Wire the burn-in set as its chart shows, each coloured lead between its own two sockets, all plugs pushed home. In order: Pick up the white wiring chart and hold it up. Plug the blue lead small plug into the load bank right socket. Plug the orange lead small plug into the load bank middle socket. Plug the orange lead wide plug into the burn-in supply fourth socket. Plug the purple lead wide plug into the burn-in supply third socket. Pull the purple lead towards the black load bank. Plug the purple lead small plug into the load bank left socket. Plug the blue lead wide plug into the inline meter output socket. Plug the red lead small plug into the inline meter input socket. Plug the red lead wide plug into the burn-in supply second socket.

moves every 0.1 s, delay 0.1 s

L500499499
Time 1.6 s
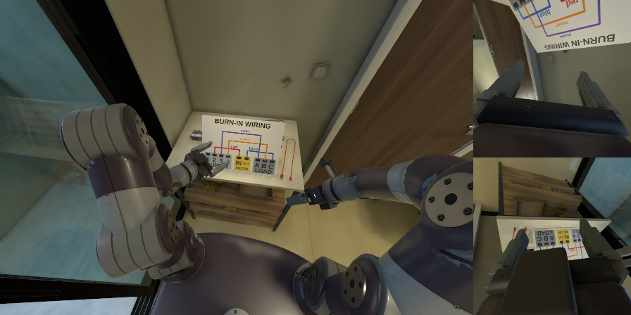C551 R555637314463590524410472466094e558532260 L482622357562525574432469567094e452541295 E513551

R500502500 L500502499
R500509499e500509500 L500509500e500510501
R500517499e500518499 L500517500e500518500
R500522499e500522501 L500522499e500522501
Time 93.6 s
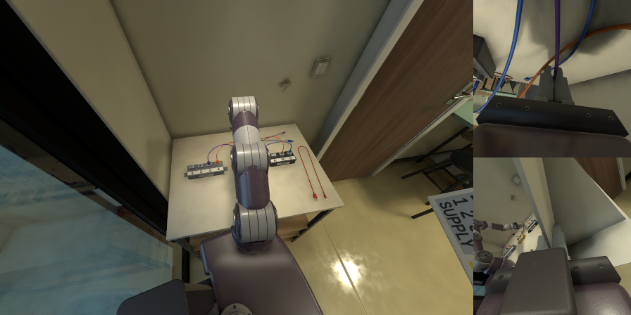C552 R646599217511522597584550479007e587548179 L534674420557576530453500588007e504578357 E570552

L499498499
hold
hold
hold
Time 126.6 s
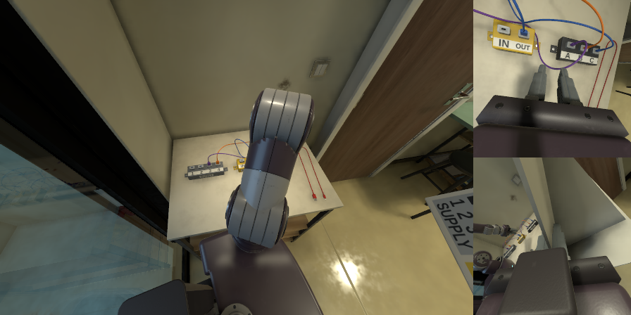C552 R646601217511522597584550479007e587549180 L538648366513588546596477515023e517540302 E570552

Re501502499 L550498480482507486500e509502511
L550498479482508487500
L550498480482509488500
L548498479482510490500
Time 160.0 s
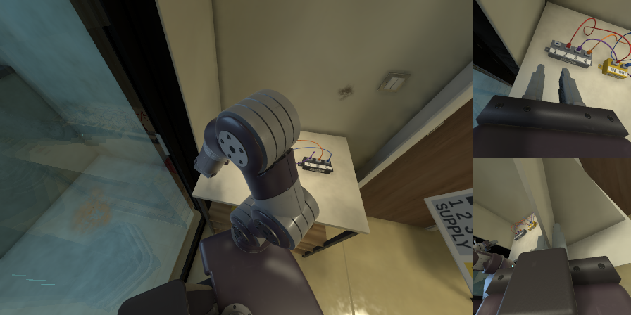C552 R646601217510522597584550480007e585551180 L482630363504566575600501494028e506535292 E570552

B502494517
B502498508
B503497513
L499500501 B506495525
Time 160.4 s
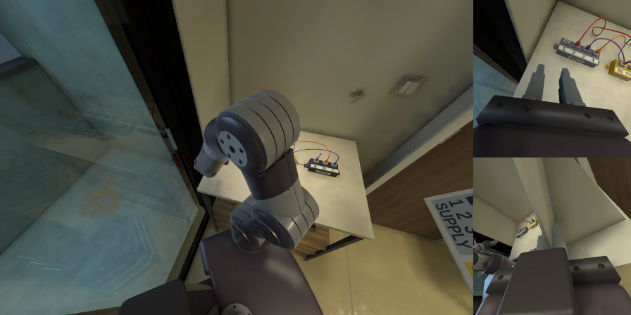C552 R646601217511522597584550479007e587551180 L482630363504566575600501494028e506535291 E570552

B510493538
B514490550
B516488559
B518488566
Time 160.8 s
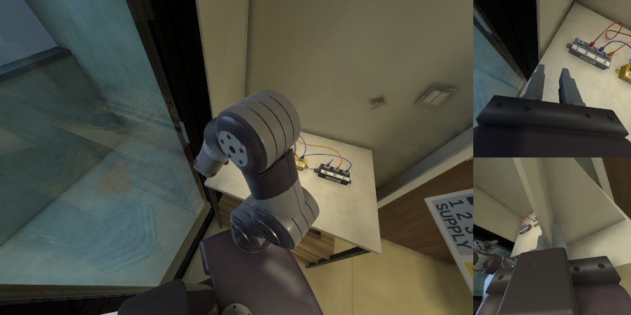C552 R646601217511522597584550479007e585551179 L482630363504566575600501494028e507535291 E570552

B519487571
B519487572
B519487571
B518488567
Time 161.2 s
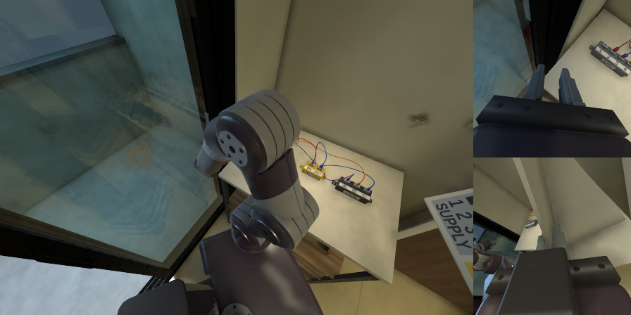C552 R646601217511522597584550480007e584551179 L482630363504566575600501494028e506535291 E570552

B516489560
B513490551
B510492540
B507495528
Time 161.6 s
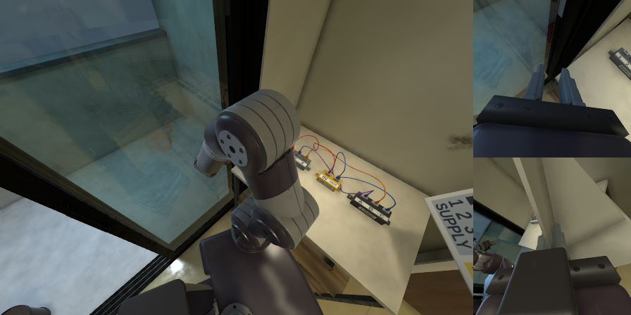C552 R646602217510522597584550480007e585551179 L481630362504566575600501494028e506535291 E570552

B504497514
hold
hold
hold
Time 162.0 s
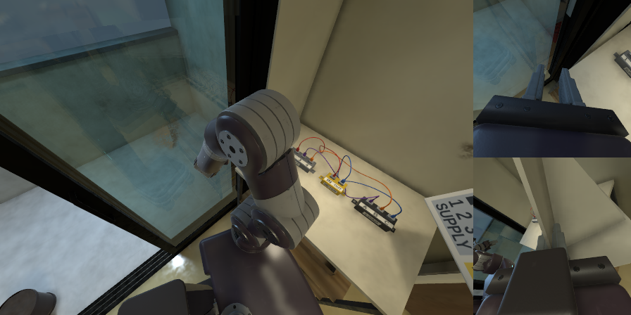C552 R646601217511522597584550479007e587551180 L482630363504566575600501494028e506535291 E570552

hold
hold
R495499509502498499500
R489499519502496499500
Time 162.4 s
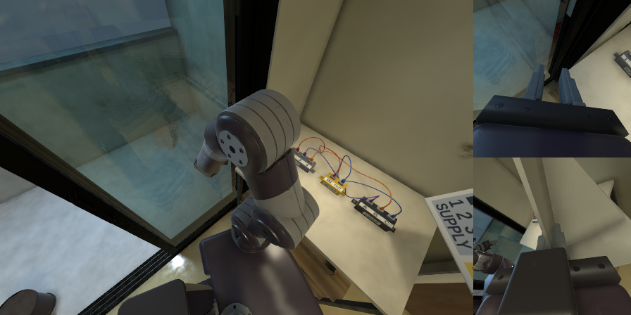C552 R646601217510522597584550480007e587551180 L482630363504566575600501494028e506535291 E570552

R483498528501492500500
R479498535501489500500
R476498541502486499500
R473498545503484499500
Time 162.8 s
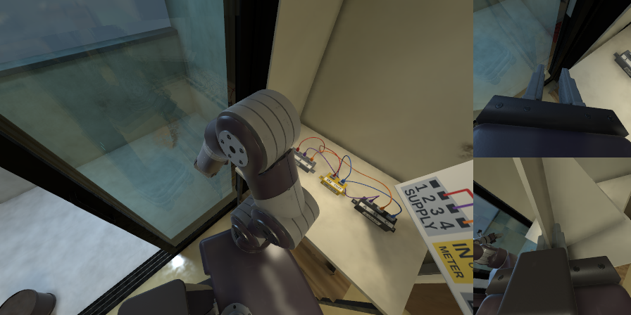C552 R638601231497522597586550491007e586549185 L482630362504566575600501494028e506535290 E570552

R472499547503483500500
R472500546502483500500
R473505543502483500500
R474511541503483500500
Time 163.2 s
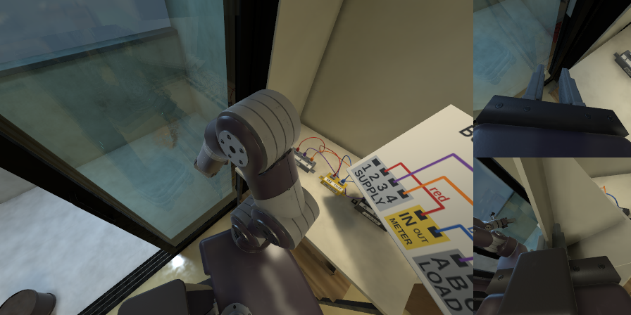C552 R626602251471522593586549515007e587549195 L482630362504566575600501494028e506535290 E570552

R477518537503483501500
R478525533502484501500
R480532531502484500500
R481537529502484500500
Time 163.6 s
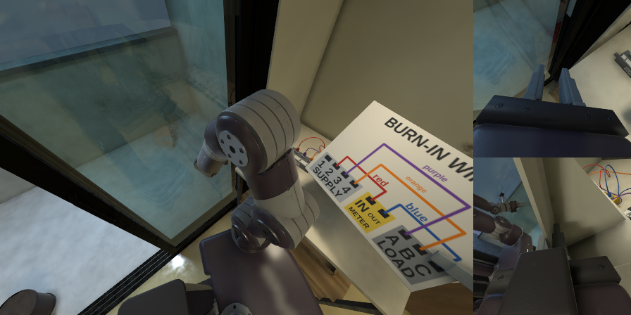C552 R615612268447521582578550538007e594555206 L482630362504566575600501494028e506535290 E570552

R483537527502486501500
R486536523502489501500
R490535518502492501500
R494534513502495501500
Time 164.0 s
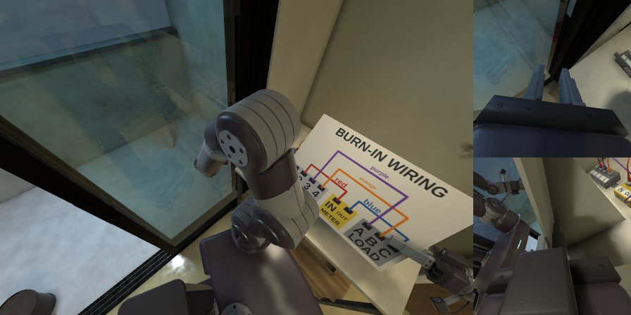C552 R609628279430520569568550555007e602569218 L482630362504566575600501494028e506535290 E570552

R499532509
R502530505
R504530503
R504529503
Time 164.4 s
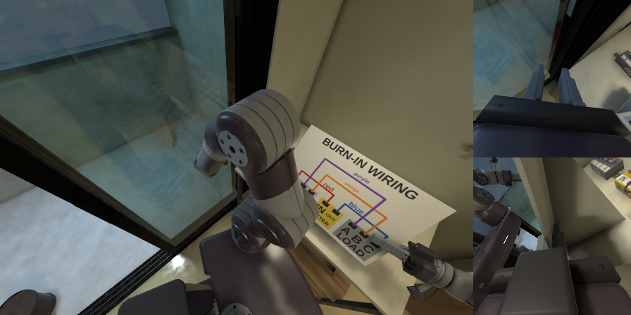C552 R609643283428519566566549557007e607581224 L482630362504566575600501494028e506535290 E570552

R504524504
R504518504
R502509502
R500501499502500500500
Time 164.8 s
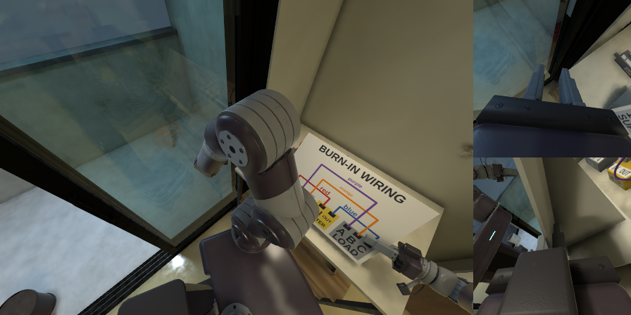C552 R611653285428519566566550557007e610592226 L482630362504566575600501494028e506535290 E570552

hold
R499498499501500501500
R499498499501500502500
hold
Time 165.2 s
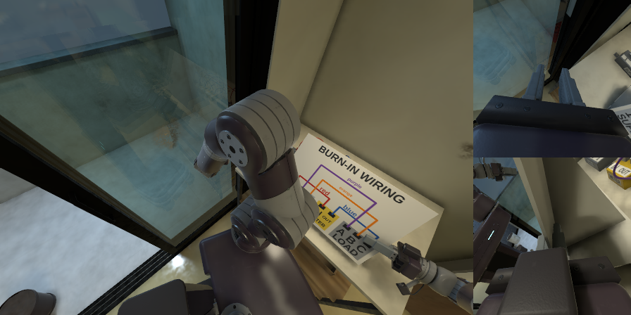C552 R611654285428520566566549557007e610593226 L482630362504566575600501494028e506535290 E570552

R500499499
R500500499502500502500
R500502498
R500504497
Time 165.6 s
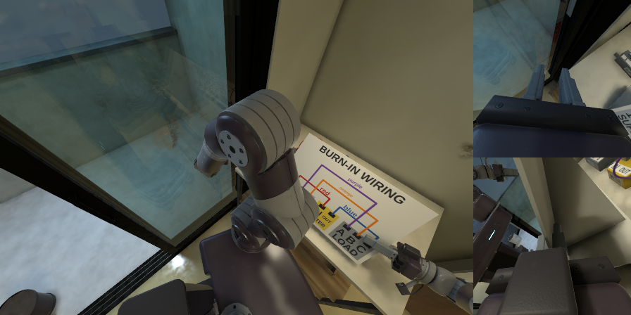C552 R611654285427518566565550557007e610594226 L482630362504566575600501494028e506535290 E570552

R499504498
R499503499
R499503499
R499504499
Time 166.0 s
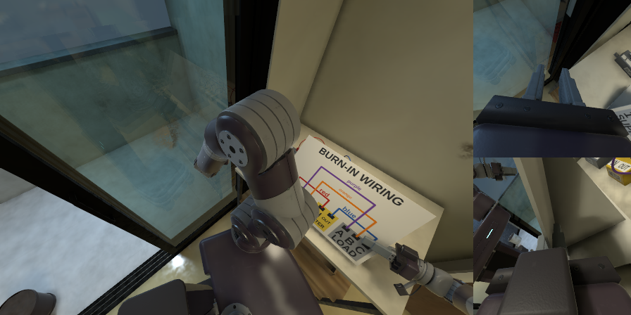C552 R611657284427518566565550557007e611596226 L482630362504566575600501494028e506535290 E570552

R499504499
R499504499
R499504499
R499504499
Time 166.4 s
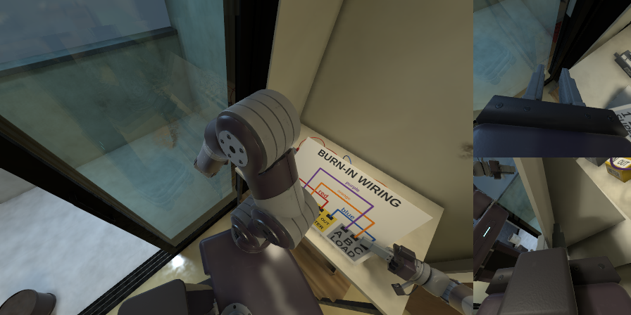C552 R611659284427518566565550557007e611598226 L482630362504566575600501494028e506535290 E570552

R499499499
hold
hold
hold
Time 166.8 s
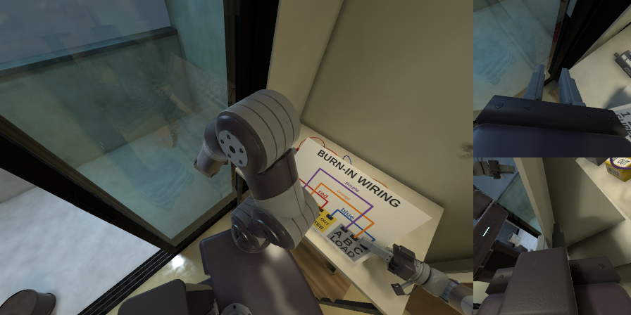C552 R611659284428518566565550557007e611598226 L482630362504566575600501494028e506535290 E570552

hold
hold
hold
R499499499500500501535
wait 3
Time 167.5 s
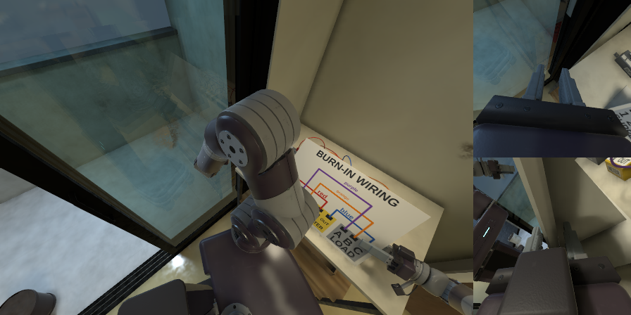C552 R611659284427519566565551557042e611598226 L482630362504566575600501494028e506535290 E570552

R501498498501500500514
R512496488
R523493477
R531491470
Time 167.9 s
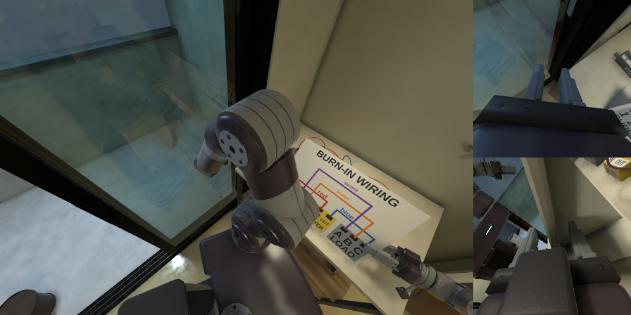C552 R615658281427518566565550557056e613599225 L482630362504566575600501494028e506535290 E570552

R534489467
R532480469
R527470473
R521467479
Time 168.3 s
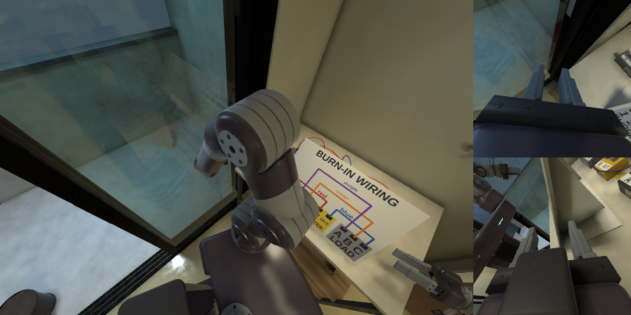C552 R629651268428518567565550557056e617601216 L482630362504566575600501494028e506535290 E570552

R516469484500500500500
R514469486
R512472487
R507483492
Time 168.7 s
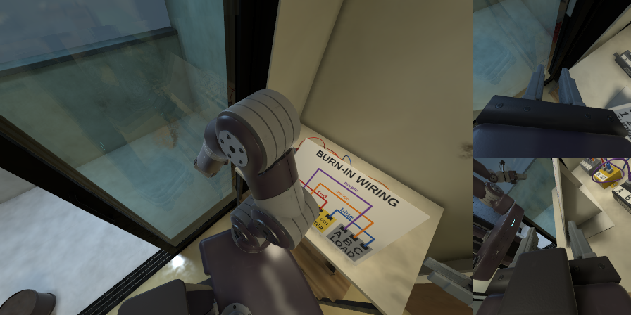C552 R637638261428518567565550557056e619597211 L482630362504566575600501494028e506535290 E570552

hold
hold
R498499500
hold
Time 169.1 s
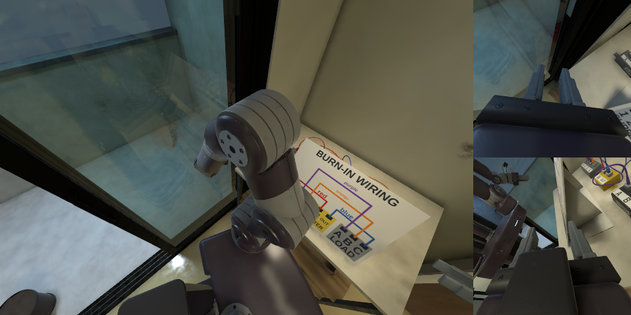C552 R638635259428518567565550557056e620596209 L482630362504566575600501494028e506535290 E570552

hold
hold
hold
hold
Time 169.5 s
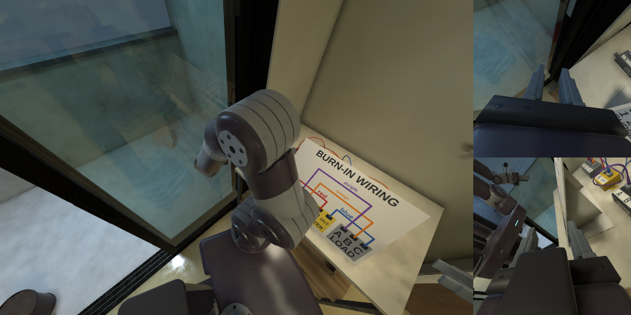C552 R638635259428518567565550557056e620596210 L482630362504566575600501494028e506535290 E570552

hold
hold
hold
hold
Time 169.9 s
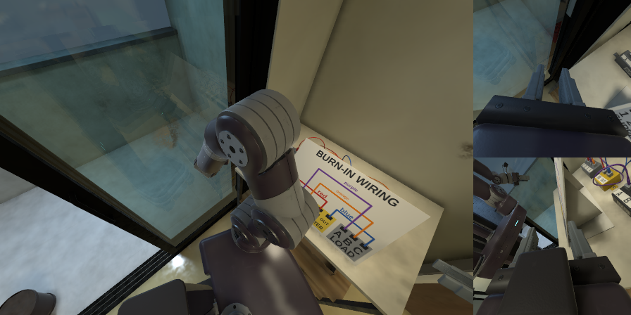C552 R638635259428518567565550557056e620596210 L482630362504566575600501494028e506535290 E570552

done
